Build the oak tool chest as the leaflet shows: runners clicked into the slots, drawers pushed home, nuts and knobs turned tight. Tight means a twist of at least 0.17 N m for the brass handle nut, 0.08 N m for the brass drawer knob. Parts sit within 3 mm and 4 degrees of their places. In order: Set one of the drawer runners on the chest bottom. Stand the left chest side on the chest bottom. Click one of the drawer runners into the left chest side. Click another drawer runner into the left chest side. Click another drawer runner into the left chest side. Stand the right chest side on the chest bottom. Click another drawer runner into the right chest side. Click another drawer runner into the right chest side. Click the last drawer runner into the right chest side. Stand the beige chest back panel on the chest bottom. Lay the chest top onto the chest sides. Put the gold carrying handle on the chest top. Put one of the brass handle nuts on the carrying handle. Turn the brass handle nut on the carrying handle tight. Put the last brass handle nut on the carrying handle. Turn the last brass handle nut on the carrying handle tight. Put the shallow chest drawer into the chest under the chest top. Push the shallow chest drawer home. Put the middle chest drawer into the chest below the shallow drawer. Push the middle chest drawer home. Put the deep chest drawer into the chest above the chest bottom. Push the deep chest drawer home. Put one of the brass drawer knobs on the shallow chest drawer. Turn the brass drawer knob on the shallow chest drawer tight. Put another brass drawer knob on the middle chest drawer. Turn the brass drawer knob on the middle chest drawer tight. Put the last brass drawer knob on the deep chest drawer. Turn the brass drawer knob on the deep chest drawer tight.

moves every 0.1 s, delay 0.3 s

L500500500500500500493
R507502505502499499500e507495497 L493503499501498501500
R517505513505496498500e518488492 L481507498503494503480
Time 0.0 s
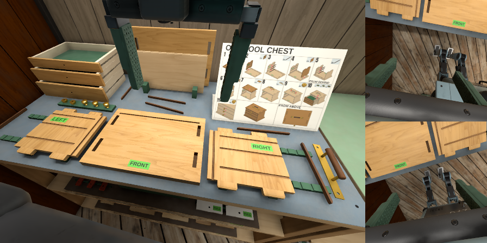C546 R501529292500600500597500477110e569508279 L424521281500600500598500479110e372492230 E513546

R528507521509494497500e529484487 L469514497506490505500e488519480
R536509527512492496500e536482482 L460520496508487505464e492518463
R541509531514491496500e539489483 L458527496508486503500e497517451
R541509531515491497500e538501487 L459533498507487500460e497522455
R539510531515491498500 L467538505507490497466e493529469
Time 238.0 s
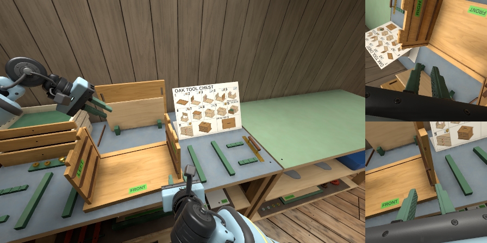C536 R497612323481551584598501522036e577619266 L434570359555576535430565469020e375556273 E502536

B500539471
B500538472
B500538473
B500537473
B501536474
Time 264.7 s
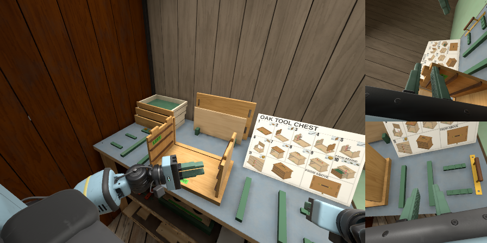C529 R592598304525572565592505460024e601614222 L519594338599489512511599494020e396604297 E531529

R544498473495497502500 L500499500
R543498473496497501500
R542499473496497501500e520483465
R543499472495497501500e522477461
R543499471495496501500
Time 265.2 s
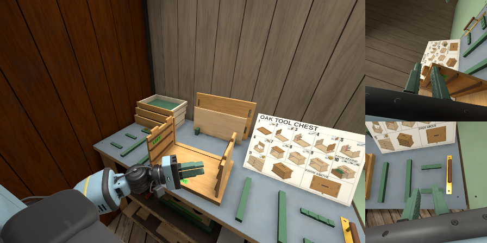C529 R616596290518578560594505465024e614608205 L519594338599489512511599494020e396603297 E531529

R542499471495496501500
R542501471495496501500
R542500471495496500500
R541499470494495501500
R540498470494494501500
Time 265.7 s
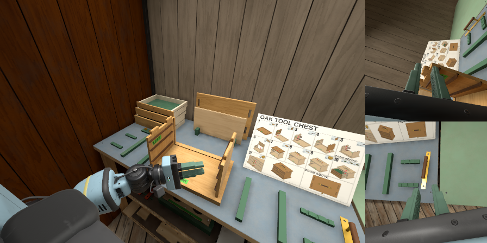C529 R640596275512583554596504472024e623599187 L519594338599490512511599494020e396603297 E531529

R534498475494494501500
R524499482495495501500
R513499491
hold
hold
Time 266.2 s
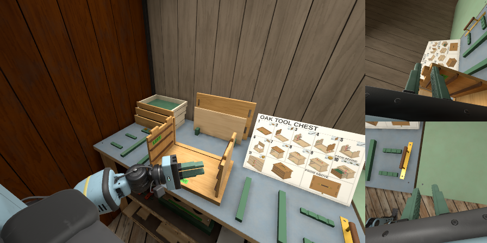C529 R661595261505589546598504482024e628589178 L519594338599490512511599494020e396604297 E531529

hold
R500500500
hold
B501500505
B504500513
B507500522
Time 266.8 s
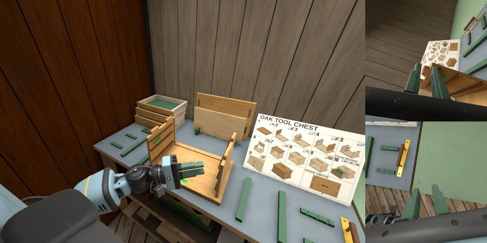C529 R663595259505589545598504483024e629587177 L519594338599489512511599494020e396604297 E531529

B510500531
B512499539
B514499548
R500500500 B516500555
B519500561
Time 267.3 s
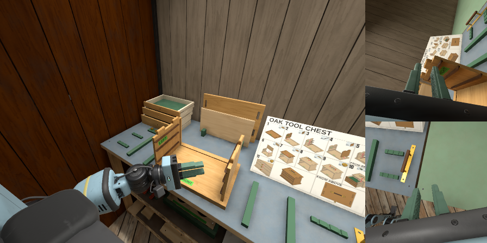C529 R663595259505589545598503483024e629587178 L519594338599489512511599494020e396604297 E531529

B521500566
B522500572
B523500576
B523500578
B524500579
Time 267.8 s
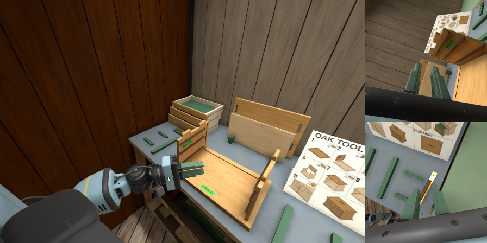C529 R663595259505589545598504483024e629587178 L519594338599490512511599494020e396603297 E531529

B525500581
B525501581
B524501579
B523500576
B522500573
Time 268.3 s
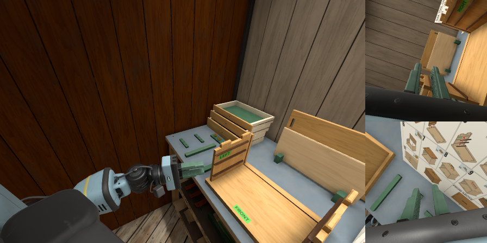C529 R663595259505589545598504483024e629587178 L519594338599490512511599494020e396603298 E531529

B521500569
B519500563
B517500557
B515500550
B513499542
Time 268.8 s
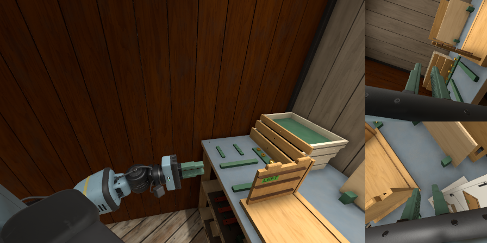C529 R662595259505589545598504483024e628587178 L519594338599490512511599494020e396603297 E531529

B510499534
B507500526
B505500517
hold
hold
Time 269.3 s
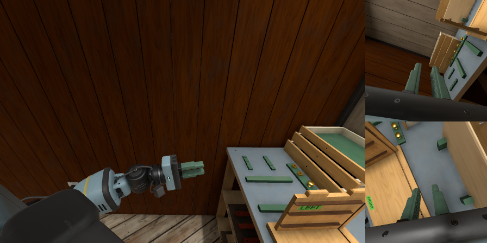C529 R662595259505589545598504483024e628587177 L519594338599490512511599494020e396603297 E531529

hold
hold
hold
hold
E489498
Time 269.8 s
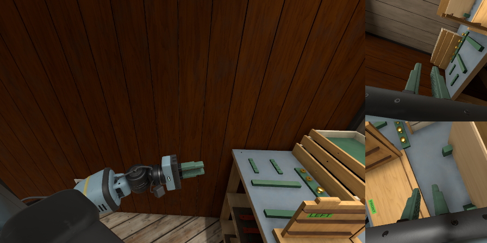C529 R663595259505589545598504483024e629587178 L519594338599490512511599494020e396604297 E531529

E465494
E433490
E401485
E374481
E357479
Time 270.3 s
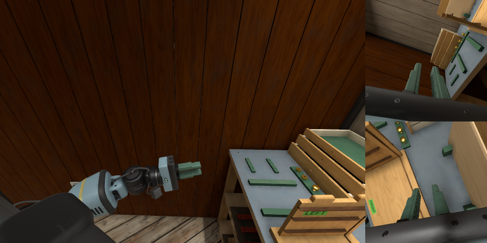C529 R661595266503589545599504487024e631588183 L514594338598489517512599494020e393604292 E528529

E349478
E353478
E367480
E392484
E425489
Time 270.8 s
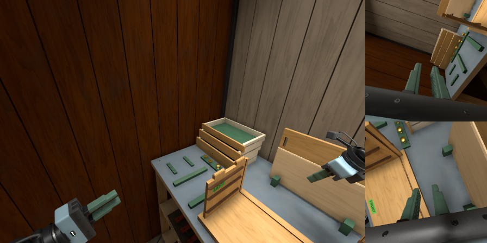C523 R605597354475589537586504550024e631590270 L444596322568489573513599502020e376606211 E491523

hold
hold
hold
hold
hold
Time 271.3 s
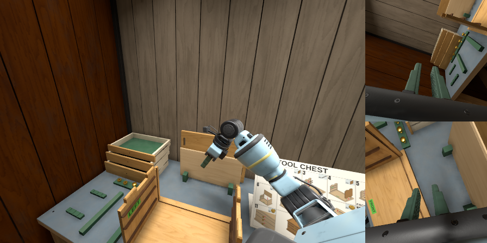C519 R523599388459589519547504588024e590592331 L403598277519489598510599509020e403608147 E459519

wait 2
R502497511501498500500
R504493523503496501500
R502489533503496501500
R500488539503496500500
R502487542503496499500
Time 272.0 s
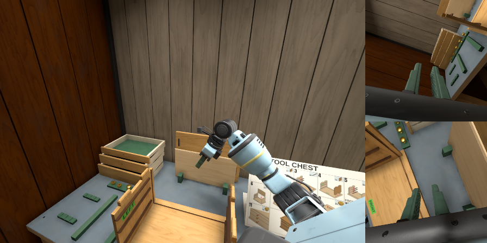C518 R520599391458589518544503590024e587591333 L402598275517489598509599509020e405608145 E458518

R508487540502496499500
R520490534501496499500
R531494526500497498500
R536501516499499497500
R532508507498499496500
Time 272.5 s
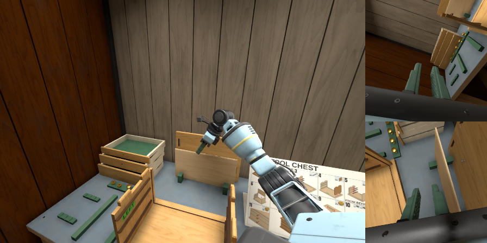C518 R522592411456588518537499593024e577582341 L402598275517490598509599509020e405608145 E458518

R515515503498500497500
R498518503
R494514502
hold
R500500500
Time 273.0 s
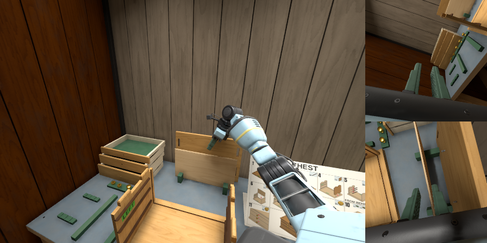C518 R536594419460590514534500594024e577575343 L402598275517489598509599509020e405608145 E458518

hold
R499501500
R498507501500499499500
R496514503499499499500
R493520504
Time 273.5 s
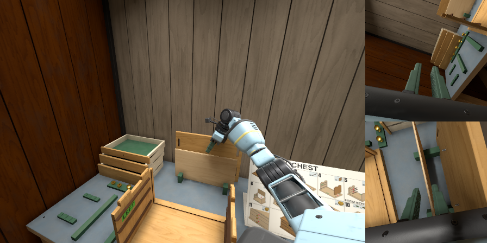C518 R535597420460591514534500594024e576577343 L402598275517489598509599509020e405608145 E458518

R491523504
R492521503
R494514502
R497507501
hold
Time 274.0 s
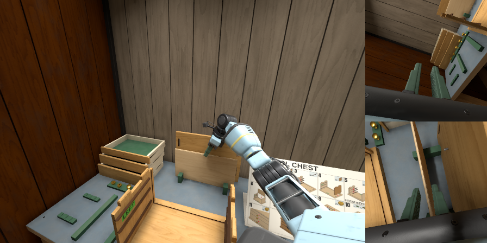C518 R532606421461591513533501594024e573579343 L402598275517490598509599509020e405608145 E458518

hold
hold
R500500500500499500477
hold
hold
hold
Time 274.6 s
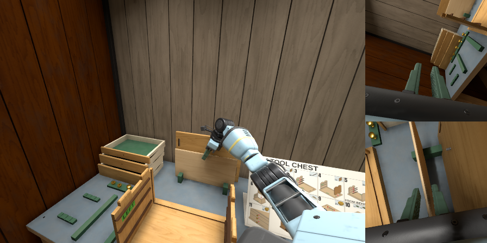C518 R531610422461591513533501594024e572581343 L402598275517489598509599509020e405608145 E458518

hold
hold
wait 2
R500487500
R500472499
R497458498501499500500
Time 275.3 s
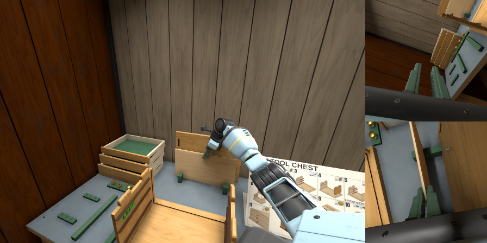C518 R531610422461591513533500594006e572580343 L402598275517489598509599509020e405608145 E458518

R492452496502498501500
R485450493502496503500
R478453491503495503500
R471458489503495502500
R467462487503495502500
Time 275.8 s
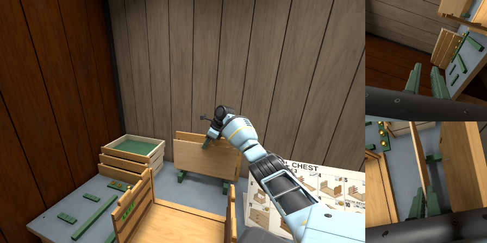C518 R528591421460591514531499595006e570574345 L402598275517489598509599509020e405608145 E458518

R463466486503495503500
R461469485503496503500
R458474484503496502500e483490503
R455477483503496502500e483490502
R455481482502496502500e479494500
